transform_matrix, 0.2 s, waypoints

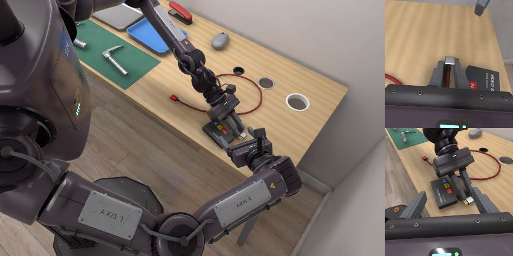R 534 26 101, -21 87 -44, 97 25 3, 87. L 567 104 19, 53 -58 -62, -74 -68 0, 19. Camera 345 -464 862, 6 57 -82, 99 -10 0
right matrix: -0.141 0.967 -0.213 0.534 0.415 0.253 0.874 0.026 0.899 0.034 -0.437 0.101; gripper: 0.087
left matrix: 0.418 -0.737 0.531 0.567 -0.454 -0.676 -0.581 0.104 0.787 0.002 -0.617 0.019; gripper: 0.019

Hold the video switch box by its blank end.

right matrix: -0.141 0.967 -0.213 0.534 0.415 0.253 0.874 0.026 0.899 0.035 -0.437 0.101
left matrix: 0.417 -0.737 0.532 0.567 -0.453 -0.676 -0.581 0.105 0.788 0.001 -0.616 0.016
